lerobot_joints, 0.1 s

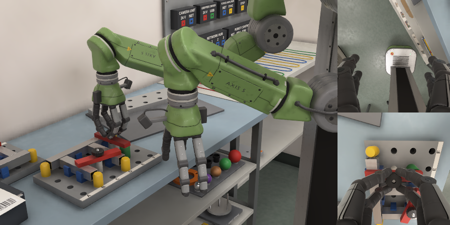R joints 10 -17 63 63 125 142 -14, 473 -269 91, 0 0 -100, -62 79 0, 6, tips 19 -10 146, 18 11 146, -18 11 146, -18 -11 146. L joints -17 -47 87 75 112 157 -141, 373 109 154, 0 0 -100, 0 -100 0, 126, tips 18 74 147, 18 -74 147, -18 -74 147, -18 74 147. Torso joints 788. Base. Camera 603 868 606, -24 -90 -38, -96 26 -2
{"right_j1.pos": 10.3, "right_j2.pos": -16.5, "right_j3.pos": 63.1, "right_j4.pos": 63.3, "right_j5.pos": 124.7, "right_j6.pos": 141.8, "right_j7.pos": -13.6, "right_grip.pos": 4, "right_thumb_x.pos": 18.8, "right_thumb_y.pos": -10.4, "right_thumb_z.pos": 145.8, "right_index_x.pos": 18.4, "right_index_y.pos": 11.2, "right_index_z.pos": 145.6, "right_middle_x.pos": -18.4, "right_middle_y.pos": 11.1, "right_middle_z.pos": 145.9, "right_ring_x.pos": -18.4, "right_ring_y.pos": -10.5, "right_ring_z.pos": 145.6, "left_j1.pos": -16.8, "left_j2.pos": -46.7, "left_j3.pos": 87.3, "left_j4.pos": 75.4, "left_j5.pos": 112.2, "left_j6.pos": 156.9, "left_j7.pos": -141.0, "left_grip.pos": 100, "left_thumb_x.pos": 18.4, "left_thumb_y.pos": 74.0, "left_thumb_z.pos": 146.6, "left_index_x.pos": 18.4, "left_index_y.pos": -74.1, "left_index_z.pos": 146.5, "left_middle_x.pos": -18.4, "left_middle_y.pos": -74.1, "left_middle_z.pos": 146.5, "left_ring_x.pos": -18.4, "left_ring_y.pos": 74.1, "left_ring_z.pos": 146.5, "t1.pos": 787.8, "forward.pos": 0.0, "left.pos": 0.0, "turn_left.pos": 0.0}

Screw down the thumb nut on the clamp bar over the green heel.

{"right_j1.pos": 10.3, "right_j2.pos": -13.8, "right_j3.pos": 57.5, "right_j4.pos": 68.0, "right_j5.pos": 121.6, "right_j6.pos": 145.7, "right_j7.pos": 12.3, "right_grip.pos": 2, "right_thumb_x.pos": 18.8, "right_thumb_y.pos": -9.4, "right_thumb_z.pos": 145.8, "right_index_x.pos": 18.4, "right_index_y.pos": 10.2, "right_index_z.pos": 145.6, "right_middle_x.pos": -18.4, "right_middle_y.pos": 9.1, "right_middle_z.pos": 144.9, "right_ring_x.pos": -18.4, "right_ring_y.pos": -9.5, "right_ring_z.pos": 145.6, "left_j1.pos": -16.8, "left_j2.pos": -46.6, "left_j3.pos": 87.3, "left_j4.pos": 75.3, "left_j5.pos": 112.2, "left_j6.pos": 156.9, "left_j7.pos": -141.0, "left_grip.pos": 100, "left_thumb_x.pos": 18.4, "left_thumb_y.pos": 74.0, "left_thumb_z.pos": 146.6, "left_index_x.pos": 18.4, "left_index_y.pos": -74.1, "left_index_z.pos": 146.5, "left_middle_x.pos": -18.4, "left_middle_y.pos": -74.1, "left_middle_z.pos": 146.5, "left_ring_x.pos": -18.4, "left_ring_y.pos": 74.1, "left_ring_z.pos": 146.5, "t1.pos": 787.8, "forward.pos": -0.1, "left.pos": 0.0, "turn_left.pos": 0.0}
